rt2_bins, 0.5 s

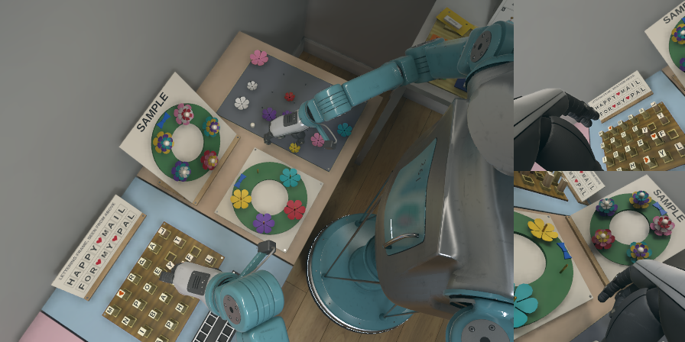R 410 -171 65, 0 1 -100, 98 20 0, 45, tips 15 5 124, 15 88 125, 6 44 74. L 473 250 303, 0 0 -100, -100 0 0, 96, tips 15 12 123, 21 -106 124, 4 -106 125. Base. Camera 344 286 1092, 11 -33 -94, -97 -25 -2

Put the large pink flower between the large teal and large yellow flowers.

0 171 44 128 128 128 112 134 128 128 128 128 128 128 128 128 128 128 128 128 128 128 128 0 128 128 128 128 128 128 128 128 128 128 128 128
